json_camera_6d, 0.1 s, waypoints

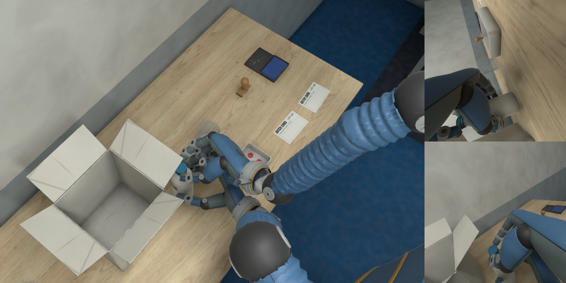R -78 72 1235, -79 33 52, -6 -88 47, 16, tips 23 46 197, 28 103 200, 11 72 101, -19 69 90. L -85 135 1347, -95 2 30, -13 87 -48, 60, tips 25 -31 198, 36 -117 200, 7 -117 200, -22 -116 194. Camera 1329, 4 -47 -88
{"right": {"position": [-0.078, 0.072, 1.235], "rotation": [-0.611, -0.340, -0.715, -0.060, -0.881, 0.470], "gripper": 0.016, "thumb": [0.023, 0.046, 0.197], "index": [0.028, 0.103, 0.200], "middle": [0.011, 0.072, 0.101], "ring": [-0.019, 0.069, 0.090]}, "left": {"position": [-0.085, 0.135, 1.347], "rotation": [0.275, 0.493, 0.826, -0.132, 0.870, -0.475], "gripper": 0.060, "thumb": [0.025, -0.031, 0.198], "index": [0.036, -0.117, 0.200], "middle": [0.007, -0.117, 0.200], "ring": [-0.022, -0.116, 0.194]}}

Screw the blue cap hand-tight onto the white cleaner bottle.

{"right": {"position": [-0.081, 0.074, 1.235], "rotation": [-0.609, -0.337, -0.718, -0.072, -0.878, 0.473], "gripper": 0.018, "thumb": [0.024, 0.044, 0.197], "index": [0.027, 0.105, 0.200], "middle": [0.011, 0.072, 0.101], "ring": [-0.019, 0.069, 0.090]}, "left": {"position": [-0.084, 0.135, 1.347], "rotation": [0.273, 0.489, 0.829, -0.124, 0.872, -0.474], "gripper": 0.046, "thumb": [0.028, -0.057, 0.193], "index": [0.037, -0.103, 0.197], "middle": [0.007, -0.108, 0.198], "ring": [-0.022, -0.112, 0.193]}}
